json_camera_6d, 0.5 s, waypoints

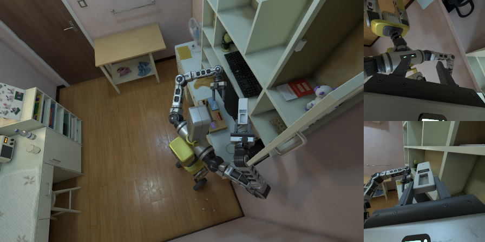R 323 5 894, 18 -89 42, 91 -1 -42, 50. L 270 -162 1242, 3 99 11, 76 5 -65, 64. Base. Camera 1632, -8 -44 -89
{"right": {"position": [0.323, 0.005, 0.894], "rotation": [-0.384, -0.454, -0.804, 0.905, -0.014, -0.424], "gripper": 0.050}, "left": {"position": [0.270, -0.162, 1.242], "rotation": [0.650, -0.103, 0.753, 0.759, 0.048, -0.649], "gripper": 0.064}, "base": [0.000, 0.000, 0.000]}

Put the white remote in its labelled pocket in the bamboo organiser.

{"right": {"position": [0.303, -0.017, 0.951], "rotation": [-0.356, -0.534, -0.767, 0.934, -0.197, -0.297], "gripper": 0.041}, "left": {"position": [0.283, -0.175, 1.133], "rotation": [0.499, 0.172, 0.849, 0.867, -0.121, -0.484], "gripper": 0.064}, "base": [0.000, 0.000, 0.000]}
